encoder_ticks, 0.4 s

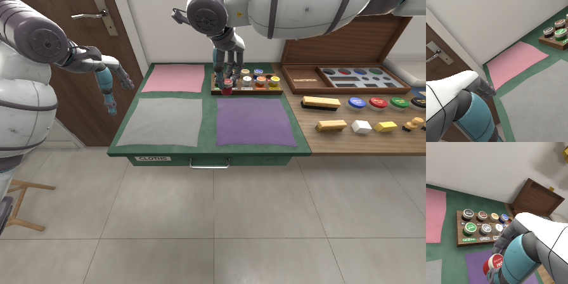R joints 143 28 -102 107 -110 97 -66, 759 -38 924, -1 0 -100, 80 -61 -1, 28, tips 21 28 153, 30 75 155, 6 78 155. L joints 71 47 -12 123 46 -103 32, 698 321 895, 0 0 -100, -100 0 0, 119, tips 21 13 152, 30 -130 154, 6 -130 154. Torso joints 277. Base. Camera 254 1 1219, 62 1 -79, 2 -100 0
3675,2364,884,3267,795,3157,1299,28,21,28,153,30,75,155,6,78,155,2858,2578,1907,3451,2571,882,2416,119,21,13,152,30,-130,154,6,-130,154,277,0,0,2048

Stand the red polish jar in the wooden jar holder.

3671,2414,867,3203,766,3101,1202,14,22,44,150,30,67,152,6,73,153,2857,2578,1907,3451,2570,882,2416,119,21,13,152,30,-130,154,6,-130,154,278,0,0,2048
